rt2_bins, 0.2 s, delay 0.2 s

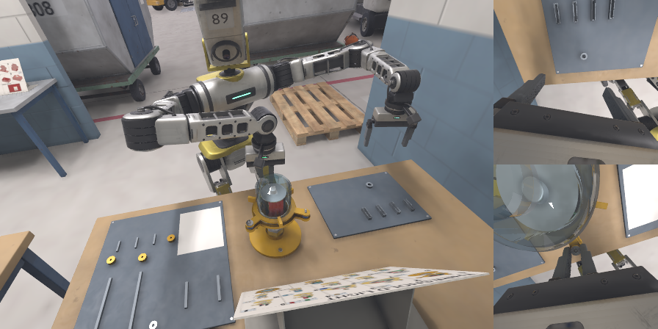R 367 -71 159, 0 0 -100, -48 -88 0, 18. L 466 347 178, 0 0 -100, -62 -79 0, 110. Base. Camera 850 -358 676, -71 33 -63, 49 87 -10

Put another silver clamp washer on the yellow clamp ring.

0 128 128 128 128 128 128 255 128 128 128 128 128 128 0 128 128 128
